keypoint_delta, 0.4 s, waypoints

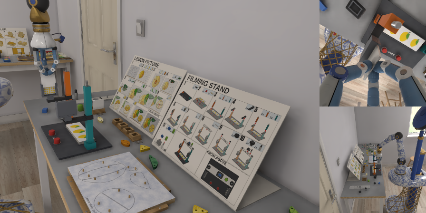R -426 232 1014, 3 100 1, 54 -1 -84, 0, tips 0 -9 147, 6 5 146, -5 5 146. Base. Camera 476, 1 33 94, 100 -4 0

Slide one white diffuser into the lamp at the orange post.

R500510499492501514509501487t500520488i478486483m521486483 B500500500
